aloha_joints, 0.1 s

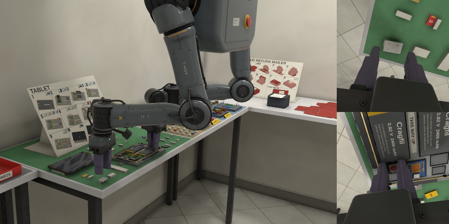R joints -12 8 -30 103 -24 -88 -36, 281 -70 32, 0 0 -100, 100 2 0, 16. L joints -21 -9 23 112 -67 -90 53, 262 269 54, 0 0 -100, 17 -98 0, 40. Torso joints 638. Base. Camera -557 1192 583, 50 -83 -26, -85 -53 3
[-0.363, -0.153, 0.395, 1.958, -1.177, -1.566, 0.930, 0.43, -0.211, 0.146, -0.529, 1.792, -0.422, -1.532, -0.627, 0.17, 0.638, 0.000, 0.000, 0.000]

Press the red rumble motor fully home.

[-0.362, -0.153, 0.395, 1.958, -1.177, -1.566, 0.930, 0.43, -0.211, 0.146, -0.529, 1.792, -0.422, -1.533, -0.627, 0.00, 0.638, 0.000, 0.000, 0.000]
